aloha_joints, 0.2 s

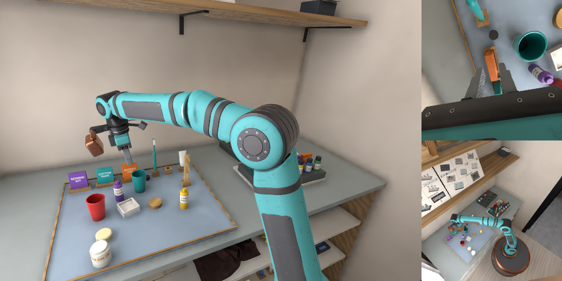R joints -30 17 83 -7 85 -58, 723 351 108, 0 -14 -99, -100 2 0, 28. Camera -88 405 557, 81 -41 -42, -43 -90 5
[-0.524, 0.289, 1.443, -0.125, 1.481, -1.015, 0.25]

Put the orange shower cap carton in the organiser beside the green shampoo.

[-0.525, 0.294, 1.481, -0.125, 1.441, -1.010, 0.25]
